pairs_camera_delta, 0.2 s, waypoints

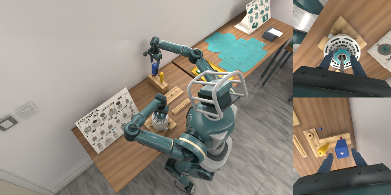R 66 -273 1567, 3 58 82, -65 -61 46, 58. L 96 129 1409, 4 57 82, -94 -26 22, 55. Base. Camera 2147, -4 -57 -82

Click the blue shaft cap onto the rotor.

R: position x=-1 y=-6 z=-12 rotation rx=+0.0 ry=-0.3 rz=-0.4 grip=-25 | L: position x=-1 y=-9 z=-13 | base forward=+0 left=+0 turn_left=+0.0
